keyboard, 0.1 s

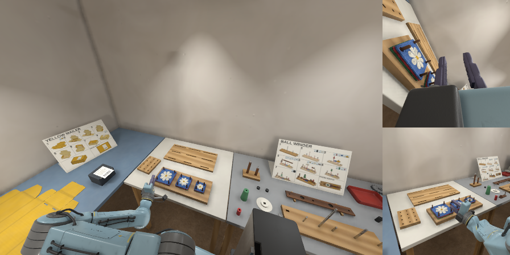R -231 673 524, 10 -18 98, 7 -98 -19, 30. Base. Camera 819, 0 50 87, 100 0 0

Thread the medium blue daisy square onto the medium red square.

-
